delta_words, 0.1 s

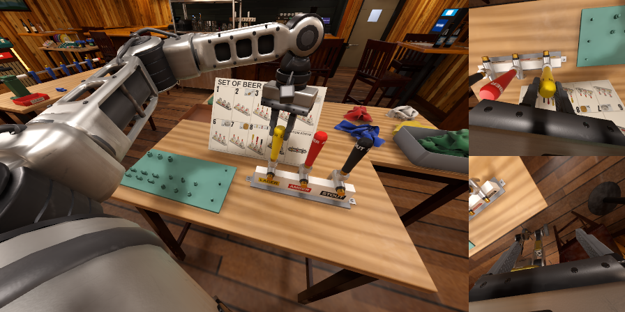R 423 144 35, 0 100 0, 82 0 -57, 110. L 123 237 355, 0 100 0, -83 0 56, 30. Base. Head 34 42. Camera 454, 0 67 74, 100 0 0

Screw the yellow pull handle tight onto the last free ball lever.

R right 0 L cw 2 close 30 B500500500 E499500
